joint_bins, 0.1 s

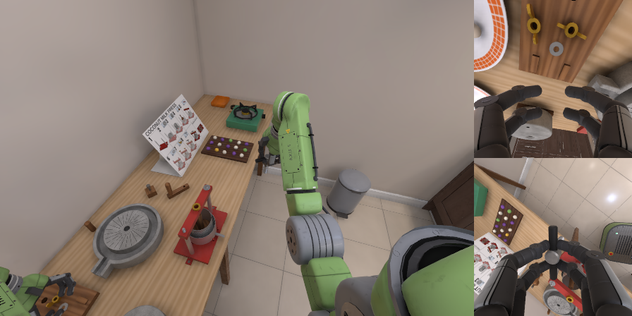R joints 12 2 80 46 130 141 -67, 593 -286 342, 31 1 -95, -95 -5 -31, 7, tips 19 -11 145, 18 12 146, -18 12 146, -18 -11 146. L joints 43 2 59 31 136 141 -112, 403 436 103, -12 -33 -94, 96 -29 -1, 31, tips 19 24 131, 18 -23 131, -18 -24 131, -18 24 131. Torso joints 821. Base. Camera 113 -24 852, 69 -21 -69, -29 -96 0

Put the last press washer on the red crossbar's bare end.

128 127 128 128 128 128 128 0 128 128 128 128 128 128 128 128 128 128 128 128 128 137 118 125 133 121 132 63 128 128 128 128 128 128 128 128 128 128 128 128 128 128 128 128
